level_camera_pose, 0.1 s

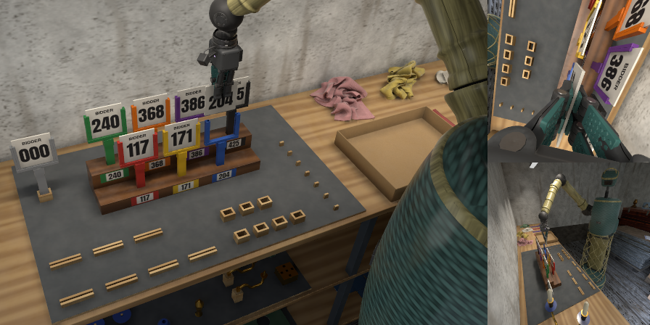R 0 788 1192, -1 100 0, -46 0 89, 2. Base. Camera 1121, 5 66 75, 100 -8 0
R500697548499600500454500589002 B500500500

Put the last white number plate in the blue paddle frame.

R502701552500600501454499589000
